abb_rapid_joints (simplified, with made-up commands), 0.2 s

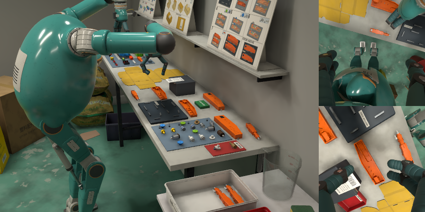R joints 93 62 -64 119 89 -97 -64, 424 -164 131, 0 -8 -100, -78 62 -5, 61, tips 0 -43 143, 12 35 135, -12 35 135. L joints 130 33 -64 108 -63 97 17, 298 -60 311, 0 0 -100, 0 -100 0, 126, tips 0 75 145, 12 -74 147, -12 -74 147. Torso joints 433. Base. Camera -385 -1627 661, 45 80 -39, 87 -50 -2
T_ROB_R: MoveAbsJ [92.6,61.9,-63.6,118.6,89.4,-97.1,-64.2], v10, fine, tool0;
T_ROB_R: g_MoveTo 60.6;
T_ROB_R: Set_thumb [0.0,-43.0,142.6];
T_ROB_R: Set_index [11.5,34.7,135.0];
T_ROB_R: Set_middle [-11.5,34.7,135.0];
T_ROB_L: MoveAbsJ [130.3,33.0,-63.6,107.5,-63.4,96.5,17.4], v10, fine, tool0;
T_ROB_L: g_MoveTo 126.1;
T_ROB_L: Set_thumb [0.0,75.1,145.4];
T_ROB_L: Set_index [11.5,-74.1,146.5];
T_ROB_L: Set_middle [-11.5,-74.1,146.5];
Set_torso [432.9];
Set_base [0.0,0.0,0.0];

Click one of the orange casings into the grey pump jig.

T_ROB_R: MoveAbsJ [94.4,55.4,-66.2,114.3,86.7,-97.4,-70.6], v200, fine, tool0;
T_ROB_R: g_MoveTo 50.9;
T_ROB_R: Set_thumb [0.0,-35.5,133.0];
T_ROB_R: Set_index [11.5,33.4,132.6];
T_ROB_R: Set_middle [-11.5,33.4,132.6];
T_ROB_L: MoveAbsJ [130.4,33.0,-63.5,107.5,-63.3,96.6,17.5], v10, fine, tool0;
